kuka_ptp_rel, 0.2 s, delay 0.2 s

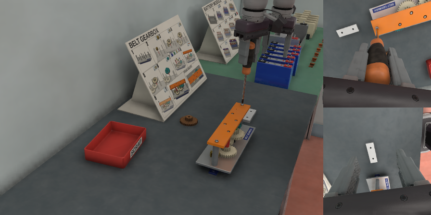R joints 18 9 29 118 0 23 -108, 342 -279 1080, 1 0 -100, -100 0 -1, 62. L joints -38 21 26 88 0 45 10, 383 -66 1115, 0 0 -100, 47 88 0, 32. Torso joints 855. Base. Camera 127 1055 1541, 38 -79 -47, -90 -45 2

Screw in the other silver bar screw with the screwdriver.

L: PTP_REL {A1 0.04, A2 -0.01, A3 -0.01, A4 0.04, A5 0.03, A6 -0.01, A7 24.88}
L: GRIP(21.9)
